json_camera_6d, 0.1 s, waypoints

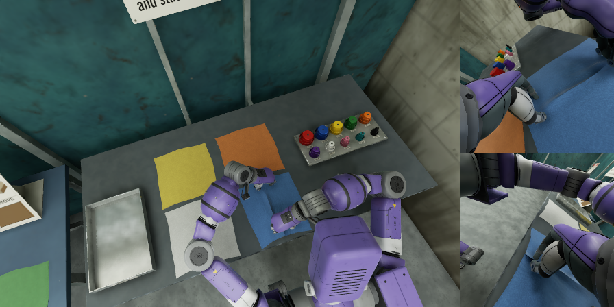R 194 289 937, 7 46 89, -95 30 -8, 0, tips 16 35 121, 18 51 121, 6 44 72, -10 40 64. L 142 136 1020, 7 46 88, -95 30 -8, 19, tips 15 -24 125, 15 -75 125, 6 -43 74, -10 -40 66. Base. Camera 989, -8 -46 -88
{"right": {"position": [0.194, 0.289, 0.937], "rotation": [0.298, 0.837, -0.459, -0.952, 0.298, -0.076], "gripper": 0.000, "thumb": [0.016, 0.035, 0.121], "index": [0.018, 0.051, 0.121], "middle": [0.006, 0.044, 0.072], "ring": [-0.010, 0.040, 0.064]}, "left": {"position": [0.142, 0.136, 1.020], "rotation": [0.304, 0.833, -0.462, -0.950, 0.303, -0.079], "gripper": 0.019, "thumb": [0.015, -0.024, 0.125], "index": [0.015, -0.075, 0.125], "middle": [0.006, -0.043, 0.074], "ring": [-0.010, -0.040, 0.066]}, "base": [0.000, 0.000, 0.000]}

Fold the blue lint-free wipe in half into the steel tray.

{"right": {"position": [0.194, 0.289, 0.939], "rotation": [0.298, 0.836, -0.461, -0.952, 0.298, -0.074], "gripper": 0.000, "thumb": [0.018, 0.051, 0.116], "index": [0.020, 0.040, 0.115], "middle": [0.006, 0.044, 0.069], "ring": [-0.010, 0.040, 0.061]}, "left": {"position": [0.142, 0.138, 1.022], "rotation": [0.301, 0.833, -0.464, -0.951, 0.301, -0.077], "gripper": 0.000, "thumb": [0.017, -0.043, 0.119], "index": [0.017, -0.056, 0.121], "middle": [0.006, -0.043, 0.072], "ring": [-0.010, -0.040, 0.064]}, "base": [0.000, 0.000, 0.000]}
